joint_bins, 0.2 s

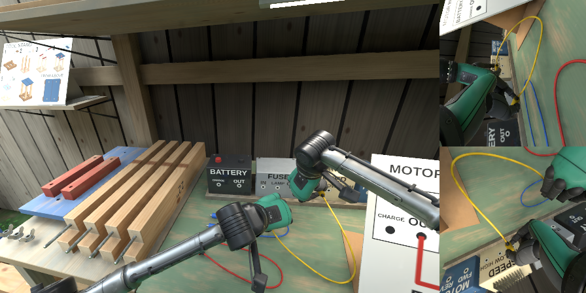R joints 85 17 -69 71 46 -85 -75, 680 -96 97, 67 -55 -51, -11 60 -79, 4, tips 15 33 124, 15 60 126, 7 45 65, -10 43 57, -22 42 52. L joints 48 31 -52 113 14 -60 -13, 582 37 58, 66 24 -71, -44 89 -11, 4, tips 16 -33 124, 16 -59 126, 7 -44 65, -10 -43 57, -21 -41 52. Torso joints 193. Base. Head 17 15. Camera 176 28 471, 85 28 -44, 29 -96 -6

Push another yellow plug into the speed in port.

123 125 125 119 122 138 129 0 128 128 128 128 128 128 128 128 128 128 128 128 128 127 129 128 128 128 128 128 128 128 0 128 128 128 128 128 128 128 128 128 128 128 128 128 128 128 128 128 128 128 128 128
